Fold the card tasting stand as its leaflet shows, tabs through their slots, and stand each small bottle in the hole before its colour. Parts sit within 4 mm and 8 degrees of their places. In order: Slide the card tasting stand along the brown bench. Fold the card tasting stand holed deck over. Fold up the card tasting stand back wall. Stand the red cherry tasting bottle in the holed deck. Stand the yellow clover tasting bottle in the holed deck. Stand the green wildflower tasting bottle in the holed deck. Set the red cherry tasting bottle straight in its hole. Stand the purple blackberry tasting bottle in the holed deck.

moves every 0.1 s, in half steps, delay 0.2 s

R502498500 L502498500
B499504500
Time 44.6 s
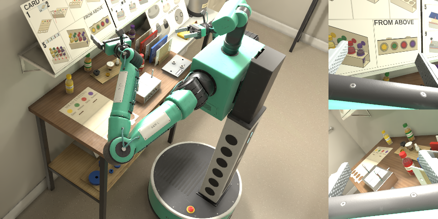C547 R561804677408506462467537587110e656869654 L468750585443511581582506557110e496786458

B496515500
B492529500
R500496490 B488542500
L498500486 B486552500
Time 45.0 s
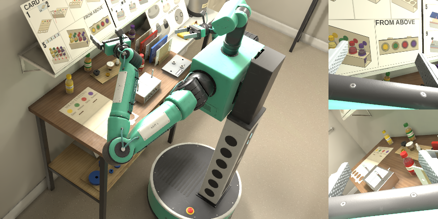C547 R559805672408506462467538586110e654869648 L466750581442511581582506557110e494786453

B484558500
B484559500
B485555501
B487547501
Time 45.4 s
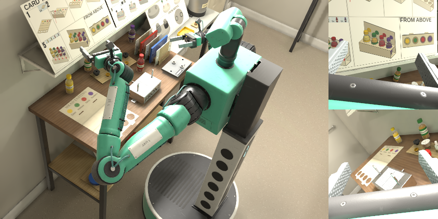C547 R550804648408507462467537587110e646869626 L457750557442511581582506557110e486786430

B490536500
B494523500
B497510500
hold
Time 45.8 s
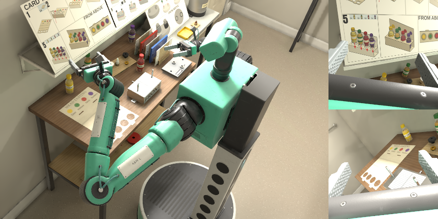C547 R545804633408507462467537587110e640869610 L452751541443511581582505557110e480786415

hold
hold
hold
hold
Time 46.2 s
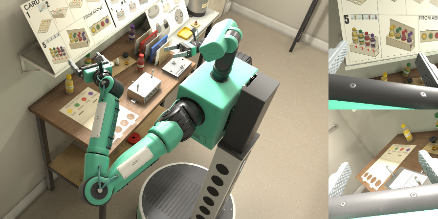C547 R545804633408506462467537587110e640869610 L452750542442511581582506557110e480786414

hold
hold
hold
L502494500502500500500
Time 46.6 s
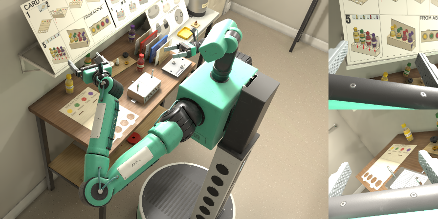C547 R545804633408506462467537587110e640869610 L452750541442511581582506557110e480786414

L497488504508502503500e500504502
L495480507513502506500e500500502
L492470511517504509500e498500502
L493462515520508512500e495506507
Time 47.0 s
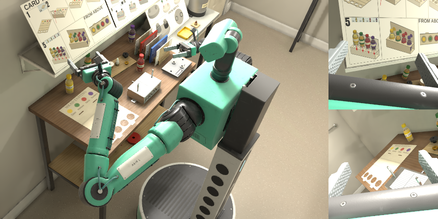C547 R545804633408506462467537587110e640870610 L451749542443506582582504557110e480786414

L495458517526510515500e497502506
L499458520528514517500e497502504
L506458523527520519500e495504503
L514466525523526520500e495508507
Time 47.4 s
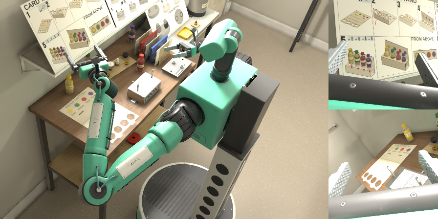C547 R545804633408506462467537587110e640869610 L449741546449486585586503552110e480786415

L524480528518530523500e493512507
L533496530512534524500e492512511
L543518534504540525500e492508509
L549544535494544525500
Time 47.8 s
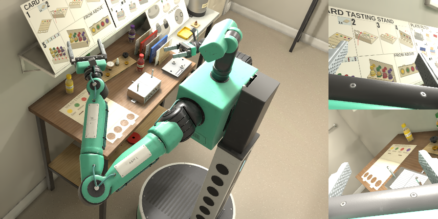C547 R545804633408507462467537587110e640870610 L453736552471468590594511533110e478788416

L553574533482546523500e495506507
L552598529470544519500e495506507
L549626523459544517500e495506505
L541646511449540514500e492502509
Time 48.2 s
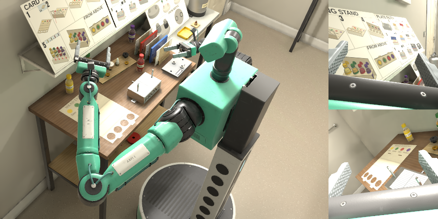C547 R545804633408506462467537587110e640869610 L463750558506476597596528500110e477789418

L531658499443534513500e492500509
L519666485437528510500e495502505
L507662471436522507500e495504507
L499654457434516505500e492502511
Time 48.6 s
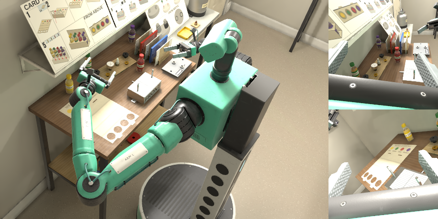C547 R545804633408507462467537587110e640869610 L469783559532516594589529465110e476790419

L492642450436512505500e492504509
L487624447440506506500e492504511
L485604447448502505500
L484584451457500505500
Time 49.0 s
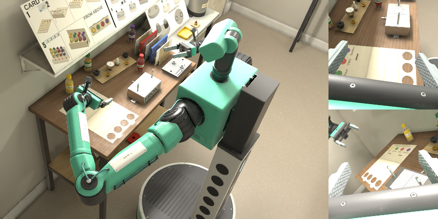C547 R545804633408507462467537587110e640869610 L467813549538555574584512448110e475791420

L487562457465500504500
L493542470475500504500
L497522483486500502500
hold
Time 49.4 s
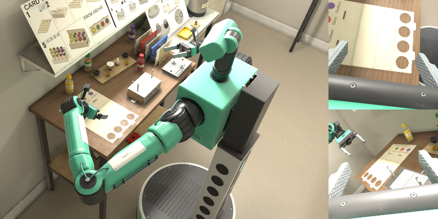C547 R545804633408507462467537587110e640870610 L464827540536573558584501446110e475791421

hold
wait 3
L504496501
hold
L504496499
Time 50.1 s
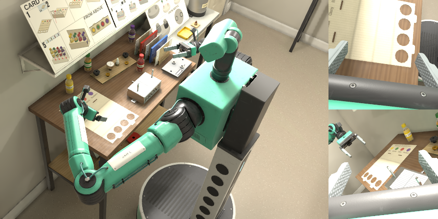C547 R545804633408506462467537587110e640870610 L464829539536574556584499446110e475791421

hold
hold
hold
R501496496500498500500
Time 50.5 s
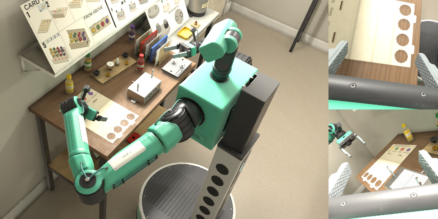C547 R545804633408506462467537587110e640870610 L464828539536574556584499446110e475791421

R493490491498496502500
R485482479493490503500e486496520
R479474468491484503500e482494533
R473466457490480500500e474490546
R468460448488476500500e465488553
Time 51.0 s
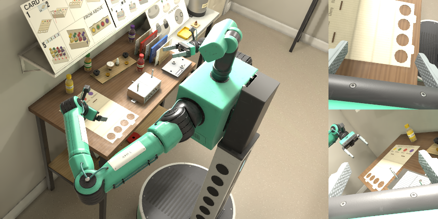C547 R542802630410504457462539584110e638869614 L464828539536574556584499446110e475791421

R466454435486470500500e459482562
R468454424485466495500e456478570 L502498500
R472456416484462489500e454470577
R477460411483460483500e451462583
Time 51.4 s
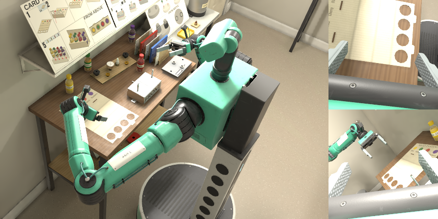C547 R535793618420500440447546571110e630865626 L464828539536574556584499446110e475791421

R483466408484460477500e453456585
R490476407487460471500e453448585
R495488410488462465500e457440584
R500498417489466458500e462434583
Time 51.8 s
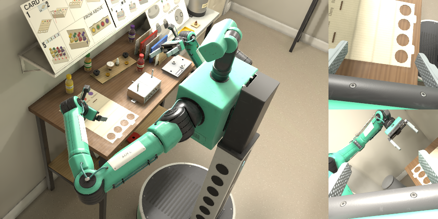C547 R530786599440502420438562548110e620856644 L464828539537574556584499446110e475791421

R505508424492470452500e464428581
R507518434495476448500e471422576
R507528448497480447500e478420569
R509534459499486445500e483418564
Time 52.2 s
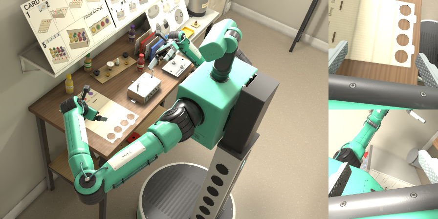C547 R529787582463511408451582529110e612842661 L464828539537574556584499446110e475791421

R509538471500492443500e488420557
R509540481502498443500e494424550
R508540491503500448500e499426544
R506538499502504454500e502432537
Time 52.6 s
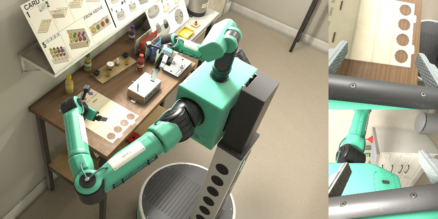C547 R530794574478522405485596525110e610825673 L464828539537574556584499446110e475791421

R503536505503506458500e505442531
R503532509502508462500e506450523
R502526511503508470500e507456519
R505520509502506476500e504468513
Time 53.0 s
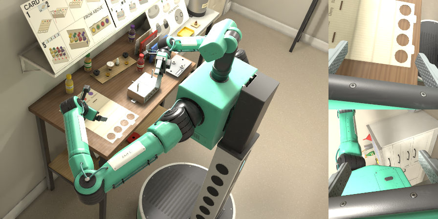C547 R531802573484529406518595526110e611813679 L464828539537574556584499446110e475790421

R503514507501504484500e504478511
R503506505500504490500
R502502502
hold
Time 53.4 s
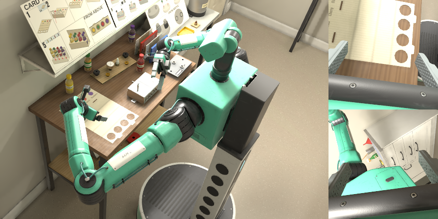C547 R531806575485532407534590526110e612807681 L464828539537574556584499446110e475791421

hold
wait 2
R504498501
R506498499
hold
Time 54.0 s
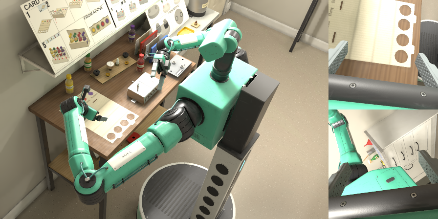C547 R531807575485533407535590526110e612807681 L464828539537574556584499446110e475791421

hold
R502498500
hold
R501500496504500501488 L502498500500500502460
R487508471520502503500 L495506503500500502460
R471518444539506507500 L488516508500500500460
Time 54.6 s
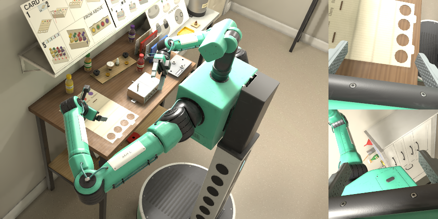C547 R531806575485533407536590526110e612807682 L464828539536574556584499446110e475791421

R460524428551508509500 L484524511500500500460
R460526426554508507500 L484524511500498500460
R466528427554506507500 L488522512500498500476
R469530432554508507500 L488522512
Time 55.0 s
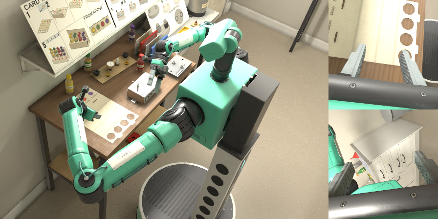C547 R524811564479557420533581549098e587793680 L461832541536574556584500446034e473794423

R467526431553508509500 L485522514
R465516431553508509500 L484522511
R464506427553508509500 L482520509
R464504425553508509500 L482518509
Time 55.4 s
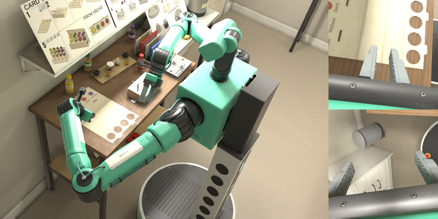C547 R517817549473581448533559574098e556777663 L458837544536574556585499447021e472797427

R472526436553508509500 L482518509
R482556450552508507500e418444350 L485520514
R495588471548508506500 L491522517
R506608487541506507500 L495524517
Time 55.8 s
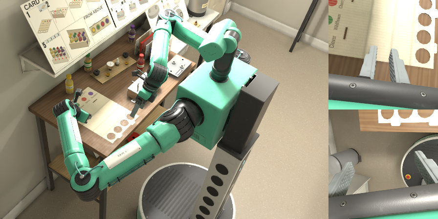C547 R509822535465592484535529589098e533761633 L454842546536574556585499447021e470800430

R513620498535504506500 L503526517
R511614504528504505500e474552427 L507522517
R510576504516502503500e486548461 L506514511
R508528503e496524487
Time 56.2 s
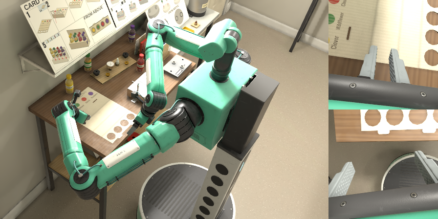C547 R509845532462592512538504592098e525766612 L453847549536574556585499447021e469803433

Re502508502
Le500502500
hold
hold
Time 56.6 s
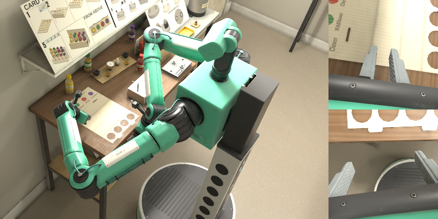C547 R510852533461591516539500592098e524770611 L453849550536574556585500447021e469805434

hold
hold
L508526503
L513554506
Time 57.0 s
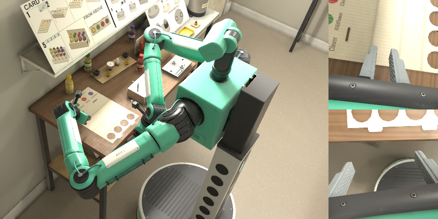C547 R510851533461591516539500592098e524769611 L453848550536574556585500447021e469804434

L515564507
L511554506
L510538504
L506526499
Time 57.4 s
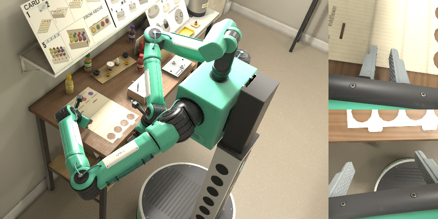C547 R510851533461591516539500592098e524769611 L455859551536574556585499447021e470809435

L504514490500496502500
L504512478500494502500
L507514461498492500500
R500502498e500510500 L509514449498490500500
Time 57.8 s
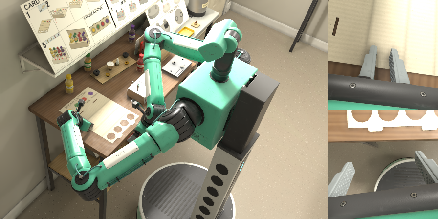C547 R510851533461591516539500592098e524769611 L456863551535574558586501448020e472809433

R503516496e499538504 L512514441496490499500
R505530495e502564502 L512514439496490501500
R505538495e504574503 L512514439496488501500
R505538493e506572503 L512514439496488499500
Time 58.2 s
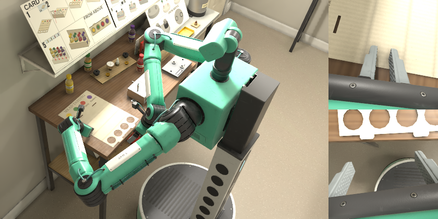C547 R511853532461591516539500592098e524776611 L457863542531573561589501454020e476802424

R505538493e505556495 L510514439496488499500
R505536493e507554497 L512516443496490499500
R505536493e511560498 L510522455496492499500
R505536493e509548497 L509530471496496499500
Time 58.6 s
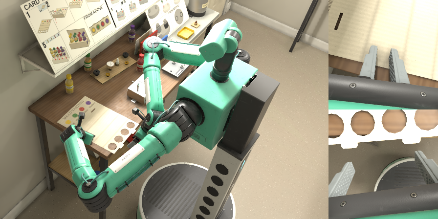C547 R511862531461591516539500592098e525789611 L458863531525573563593501463020e481793415

R503522496e505526495 L505530481
R500508498
hold
L507530485
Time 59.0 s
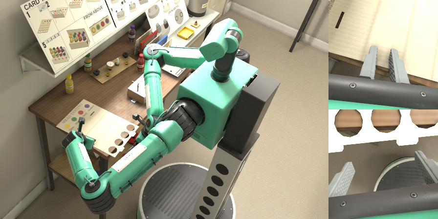C547 R512867530461591516539500592098e526795611 L459863528523572565594501466020e483791413

hold
hold
R498498498
hold
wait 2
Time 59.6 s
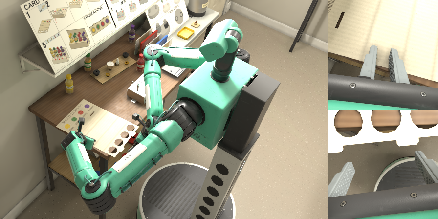C547 R512867530461591516539501592098e526795610 L459863528523572566594501466020e483791413

R496496487502504500500 L506522491
R492494474502508500500 L503516494
R491492468500510500500 L494514485
R493492470500508500500 L488514474
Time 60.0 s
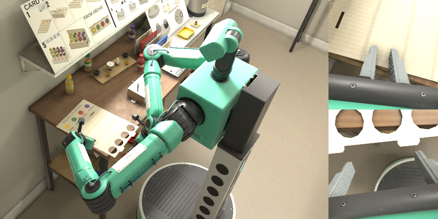C547 R511867528461591517541500591098e526796607 L459863528523572565594501466020e483791413

R497496483500506500500 L488514476
L496516485
L501522494
L503528496
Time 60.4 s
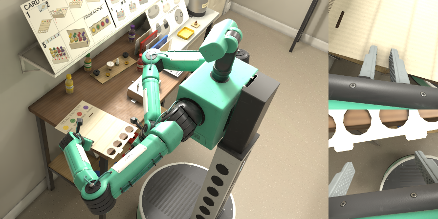C547 R510866523463591519546500589098e525797603 L457863525524573564594500465021e483790412

L503530496
hold
hold
hold
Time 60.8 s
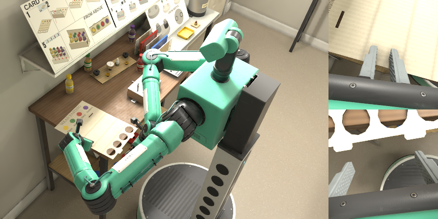C547 R510866523462591519546500589098e525797603 L457863525524573565594500465021e483790412

hold
R498500502
hold
R500500502
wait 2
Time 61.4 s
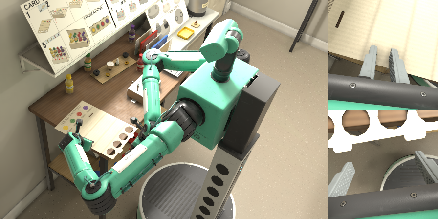C547 R509866523462591519546500589098e525797603 L457863525524573565594500465021e483790412

R489500504
R478498508
R474496510
R476492508
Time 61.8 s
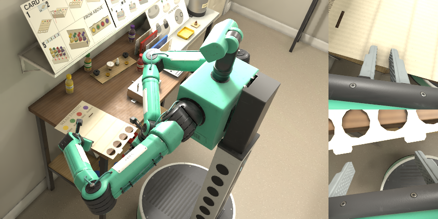C547 R508866524462591519546500589098e525796604 L457863525524573565594500465021e483790413

R485476506
R489458506
R485442508
R478434512
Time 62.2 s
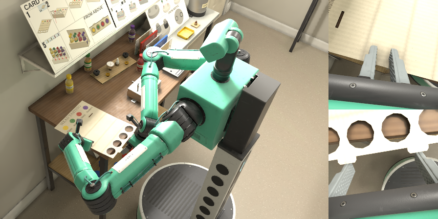C547 R505861525463591519546500589098e525794606 L457863525524573565594500465021e483790413

R469432515
R462434520
R457442523500502500500
R451450526498502498500
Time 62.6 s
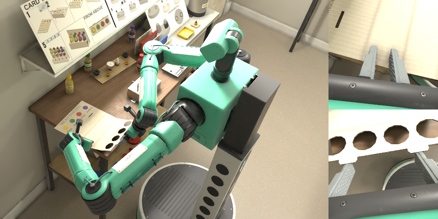C547 R499848528463591519545500589098e525787610 L457863525524573565594500466021e483790412

R444466529495500491500
R442484531492500485500
R442504533489500480500
R444514529488500478500
